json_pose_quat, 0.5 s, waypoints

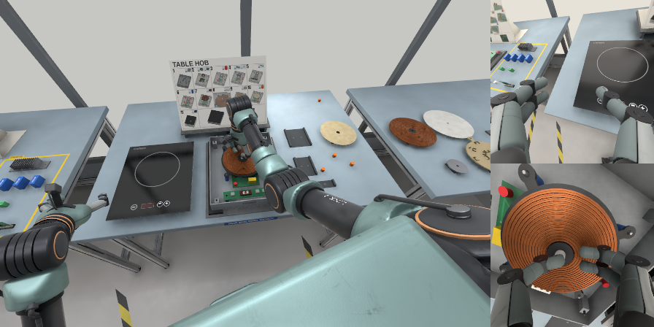R 622 -207 920, 0 0 -100, 97 26 0, 19, tips 0 -19 130, 12 17 130, -12 17 131. L 512 295 1064, 80 13 -59, -2 -97 -24, 73, tips 0 46 146, 12 -45 147, -12 -44 146. Base. Head -22 52. Camera 121 -27 1537, 57 -23 -79, -37 -93 0
{"right": {"position": [0.622, -0.207, 0.920], "rotation": [0.001, -0.609, -0.793, 0.001], "gripper": 0.019, "thumb": [0.000, -0.019, 0.130], "index": [0.012, 0.017, 0.130], "middle": [-0.012, 0.017, 0.131]}, "left": {"position": [0.512, 0.295, 1.064], "rotation": [0.103, -0.889, 0.063, -0.442], "gripper": 0.073, "thumb": [0.000, 0.046, 0.146], "index": [0.012, -0.045, 0.147], "middle": [-0.012, -0.044, 0.146]}, "base": [0.000, 0.000, 0.000], "head": [-0.384, 0.908]}

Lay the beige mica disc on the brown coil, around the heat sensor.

{"right": {"position": [0.621, -0.207, 0.927], "rotation": [0.000, -0.609, -0.793, -0.001], "middle": [-0.012, 0.018, 0.131]}, "left": {"position": [0.511, 0.295, 1.065], "index": [0.012, -0.044, 0.147], "middle": [-0.012, -0.044, 0.147]}}
